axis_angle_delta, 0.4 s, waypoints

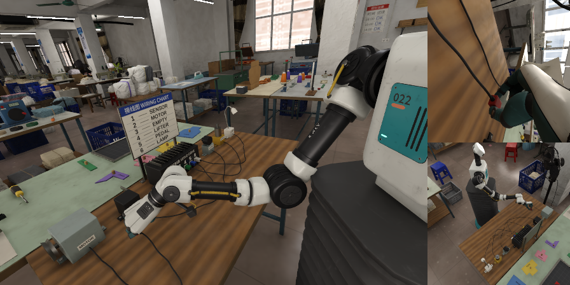R 656 -181 63, 51 -35 -78, 57 82 0, 6, tips 14 31 124, 16 60 125, 7 44 63, -10 41 57, -22 42 51. Base. Camera 387 272 563, -1 -90 -43, -99 6 -9

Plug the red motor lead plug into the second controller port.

position: -4.9 -9.1 0.6; rotation: 0.35 -0.57 -0.75 0.7; gripper: 0.0; thumb: 0.4 1.9 -0.6; index: 0.4 -2.0 -0.8; middle: 0.0 0.1 -0.1; ring: -0.1 0.2 -0.1; little: 0.0 0.0 0.0
base: 0.0 0.0 0.0
